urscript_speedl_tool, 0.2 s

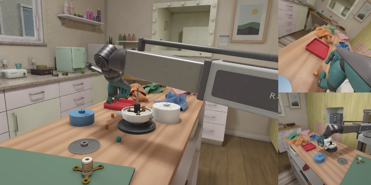R -96 217 769, -13 99 10, 45 -3 89, 11, tips 17 26 104, 17 69 105, 6 36 86, -9 31 78, -18 32 70. Base. Camera 284, 1 22 98, 100 -3 0

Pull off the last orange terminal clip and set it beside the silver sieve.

speedl(in_tool([-0.052, 0.002, -0.169, 0.06, -0.06, -0.71]), a=5)
rq_move(225)
set_thumb([0.000, 0.000, 0.000])
set_index([0.000, 0.000, 0.000])
set_middle([0.000, 0.000, 0.000])
set_ring([0.000, 0.000, 0.000])
set_little([0.000, 0.000, 0.000])
set_base([0.000, 0.000, 0.00])
